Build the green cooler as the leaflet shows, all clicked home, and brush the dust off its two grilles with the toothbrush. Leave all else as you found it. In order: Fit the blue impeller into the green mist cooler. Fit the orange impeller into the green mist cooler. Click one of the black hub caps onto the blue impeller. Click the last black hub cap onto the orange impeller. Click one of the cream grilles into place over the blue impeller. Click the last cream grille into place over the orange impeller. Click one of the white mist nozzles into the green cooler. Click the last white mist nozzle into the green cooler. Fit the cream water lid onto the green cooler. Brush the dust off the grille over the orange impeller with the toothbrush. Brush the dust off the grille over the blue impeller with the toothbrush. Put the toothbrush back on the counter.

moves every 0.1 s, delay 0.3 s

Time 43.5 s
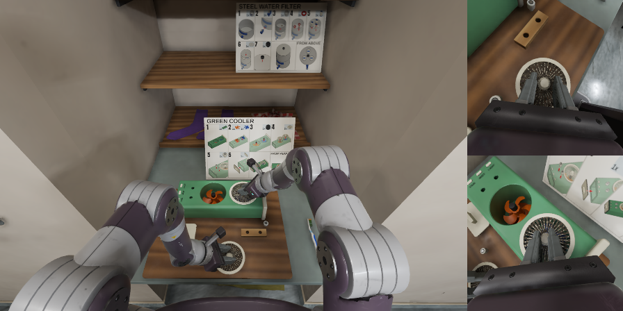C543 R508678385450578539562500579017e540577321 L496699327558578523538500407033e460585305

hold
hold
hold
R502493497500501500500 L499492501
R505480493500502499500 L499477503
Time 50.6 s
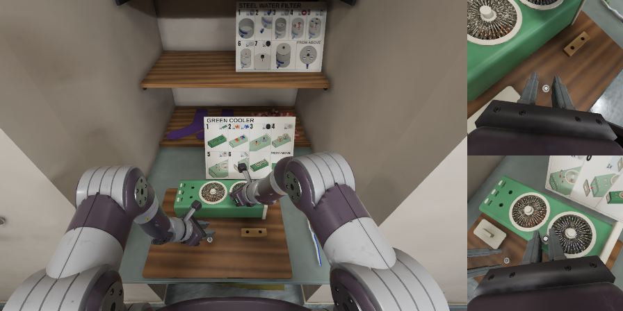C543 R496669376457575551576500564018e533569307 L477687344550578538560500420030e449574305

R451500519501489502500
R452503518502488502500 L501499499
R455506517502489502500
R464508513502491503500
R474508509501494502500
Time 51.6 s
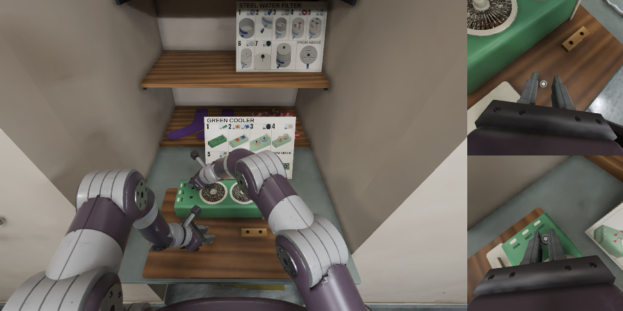C543 R455673392441572535551500586018e513585325 L477688341550578538560499420030e449575304

hold
hold
hold
L501499499
L502499499
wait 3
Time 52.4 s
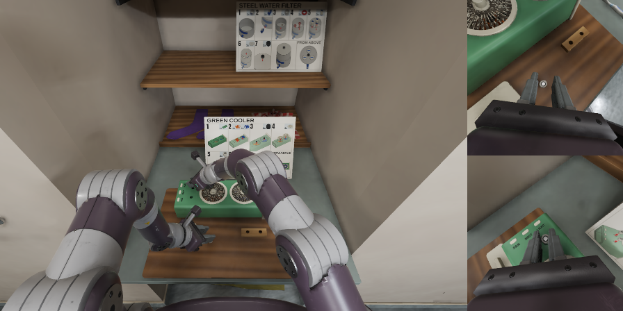C543 R455673392440572535551500586018e513586325 L478688342550578538560499420030e449575305

R501501497
R502503496
R502505497
R501507498
R501508498
R501510498
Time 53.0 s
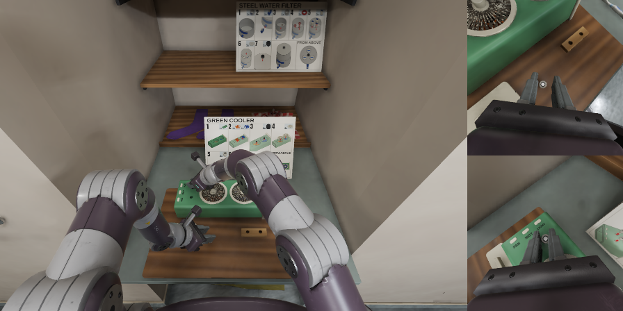C543 R455674392440572535551500586018e513586325 L478688341550578538560499420030e449575305

R501513498
R501516498
R501515499
hold
hold
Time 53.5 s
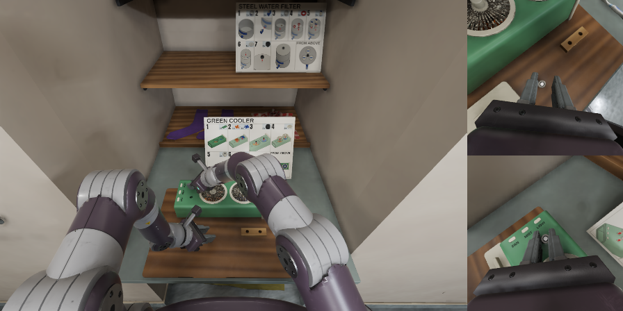C543 R455676393439570536551500586018e512589327 L478688342550578538560500420030e448575306

hold
R501505498
R501500498
R501499498
R501498498500500499511
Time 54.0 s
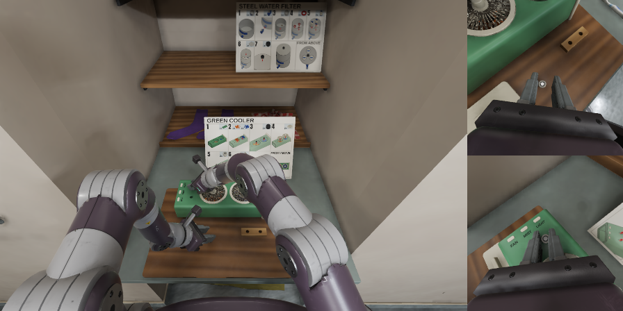C543 R455677393439571536551500586018e513589326 L478688342550578538560500420030e448575306

hold
R501498499500500500500
R501499499
R501498499
R499491500
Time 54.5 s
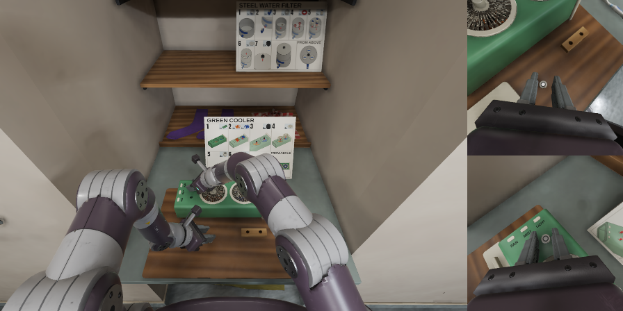C543 R455677391440572536551500586029e513588325 L478688341550578538560499420030e449575305

R498484501
R498485500
R500490499
R501495499
hold
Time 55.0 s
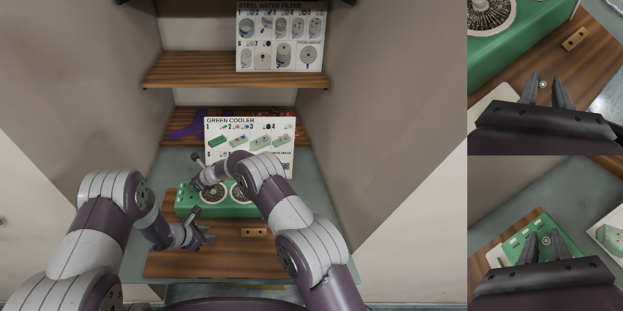C543 R455673392440572535551500586029e513586325 L478688341550578538560499420030e449575305

hold
R501499499500500500472
hold
hold
hold
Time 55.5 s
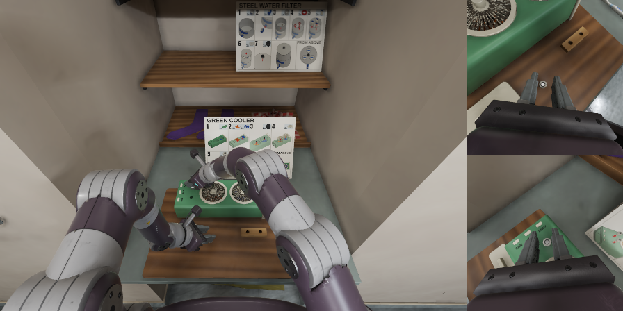C543 R455671392440572535551500586029e513584324 L478688341550578538560499420030e449575305

R500501499
R500505499
R501510499
R501511499
R501510499
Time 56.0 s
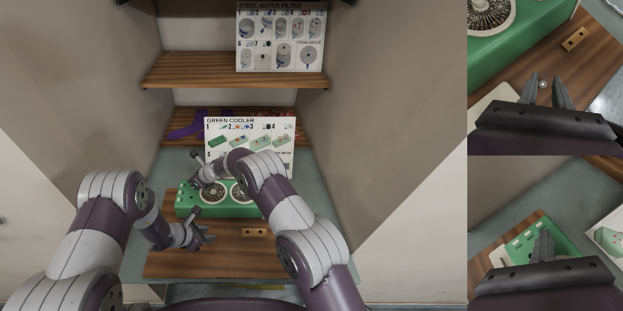C543 R454672392440572535551500586000e513584324 L478688342550578538560499420030e449575305

R501509498
R502513497
R502514498
hold
hold
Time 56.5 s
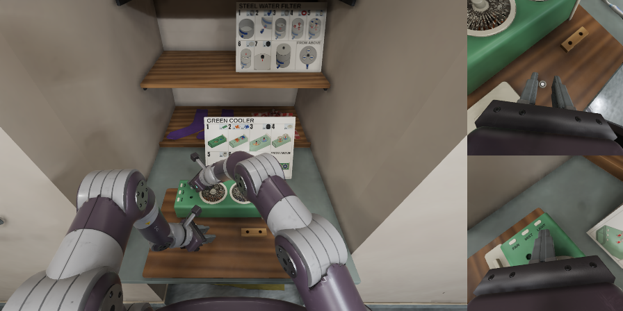C543 R454675393440571536551499586000e512588326 L478688342550578538560500420030e448575305

R502509498 L501510502
R502504498 L502519503
R501500498 L502521504
R501496498 L502518502
R501495498 L502510500
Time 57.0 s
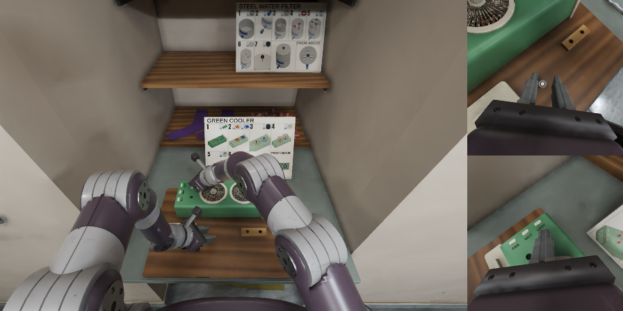C543 R454675393439571536551500586000e513588326 L478691342550578538560499420030e449577307

hold
hold
hold
L501500499500500500470
hold
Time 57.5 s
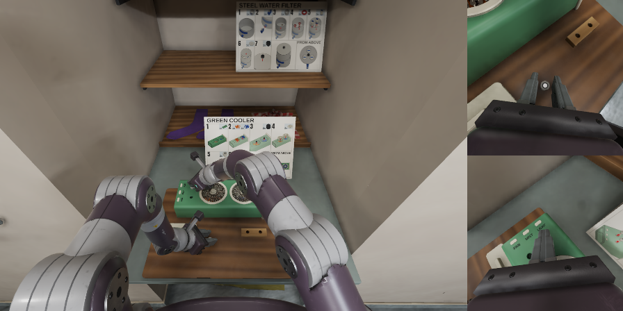C543 R454674392440572535551500586000e512586325 L479698343551578538560499420030e449584309

hold
hold
R503497498 L500497499
R511490498 L500486500
R522483498500501500500 L499474502
R537487496499502499500 L494467512
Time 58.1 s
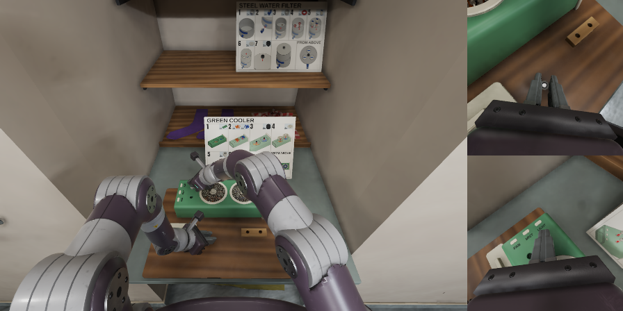C543 R455674392440572535551500586000e513586325 L479698342551578538560499420017e449584309

R549496495499502499500 L487467523
R554502496499502499500 L483469531
R555503496498503498500 L481472535
R554502495498503498500 L479477536
R554502495499503498500 L479481537
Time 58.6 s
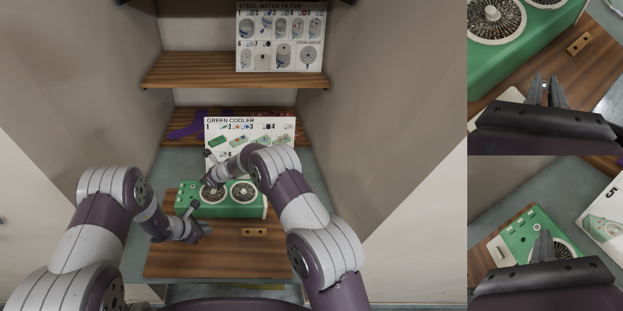C543 R469669391442573536553500585000e521579324 L475685348551578538560499420017e447573307

R555502495499503498500 L478487538
R555502495 L478493538501500501500
R554503495498502499500 L482499531
R555503495498503498500 L488501522
R555502495499503498500 L494501511
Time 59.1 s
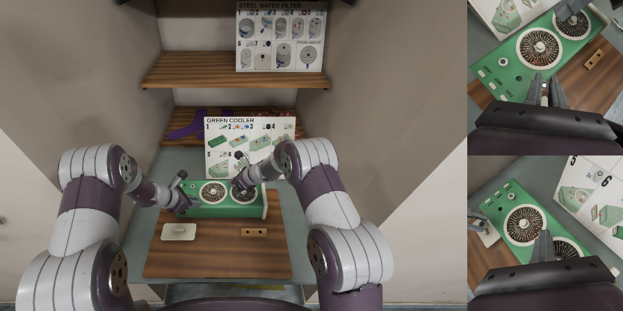C543 R499670388446575538558500582000e536574323 L464674369551578537560499420017e441568313

R554503495499503498500
R553508495499503498500
R552515496499503499500
R549522496499503499500
R546525496
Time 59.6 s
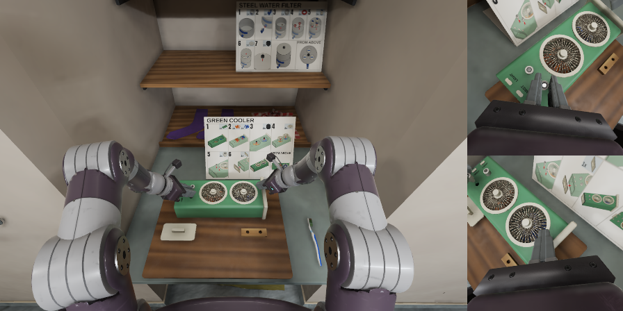C543 R528672386449577539562500579000e552572321 L458674379550578538560500420017e437572318

R539523497500502498500
R529518497500502498500
R516509498
R505502499
hold
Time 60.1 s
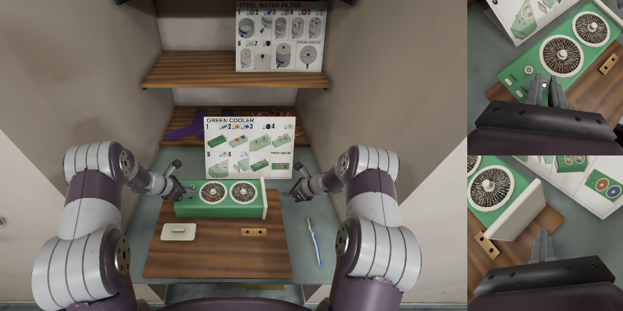C543 R553683384452578540565500576000e567581323 L458674379550578538560500420017e437572318

R499499499
hold
hold
hold
L499499500
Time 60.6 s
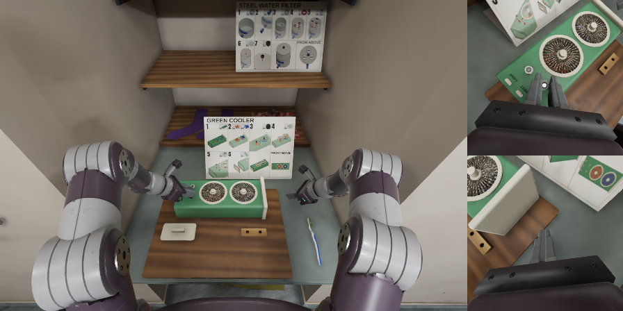C543 R557686383454579540566500575000e570583323 L458674379550578538560500420017e437572318

hold
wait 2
L501501498
L501504498
L501506499
L500507499
